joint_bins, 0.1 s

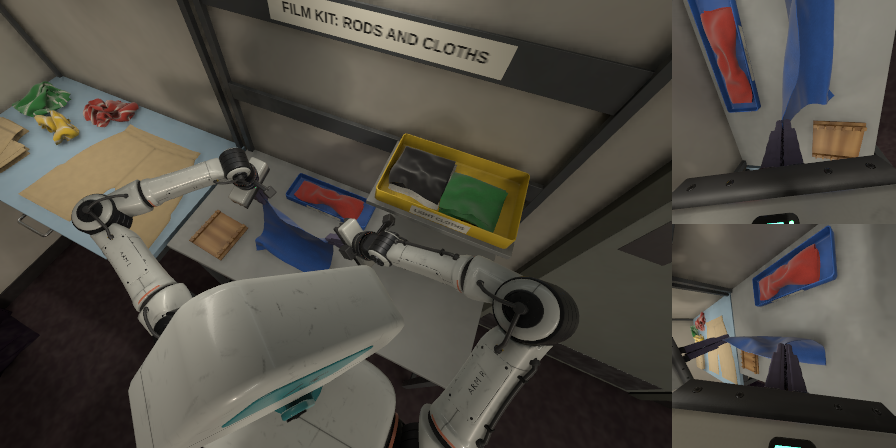R joints 131 10 -131 111 118 -10 99, 431 114 176, 21 64 -74, -24 -70 -67, 2. L joints 123 70 -115 113 -92 85 -49, 463 375 175, 25 12 -96, -97 1 -25, 2. Torso joints 327. Base. Camera 79 -79 973, 44 22 -87, 44 -90 -1

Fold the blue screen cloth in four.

124 127 126 125 127 130 128 0 125 127 127 127 124 123 129 1 128 128 128 128
